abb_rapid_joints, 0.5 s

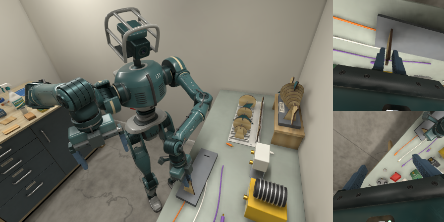R joints 142 45 -126 76 -58 103 -150, 474 -339 433, 0 0 -100, 12 99 0, 110. L joints 79 -8 -91 61 65 -87 96, 519 -84 100, 23 11 -97, -43 90 0, 18. Torso joints 474. Base. Camera 879 -341 811, -71 40 -58, 55 82 -12
T_ROB_R: MoveAbsJ [142.1,45.2,-125.9,76.2,-57.9,102.9,-149.7], vmax, fine, tool0;
T_ROB_R: g_MoveTo 110.0;
T_ROB_L: MoveAbsJ [78.6,-7.9,-90.8,61.4,64.8,-86.6,96.0], vmax, fine, tool0;
T_ROB_L: g_MoveTo 17.8;
Set_torso [474.3];
Set_base [0.0,0.0,0.0];

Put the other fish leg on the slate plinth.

T_ROB_R: MoveAbsJ [142.1,45.3,-125.9,76.3,-58.0,102.8,-149.6], vmax, fine, tool0;
T_ROB_L: MoveAbsJ [80.8,-7.5,-90.3,62.4,66.6,-87.9,96.2], vmax, fine, tool0;
T_ROB_L: g_MoveTo 24.3;
Set_torso [475.1];
Set_base [0.1,0.0,0.0];
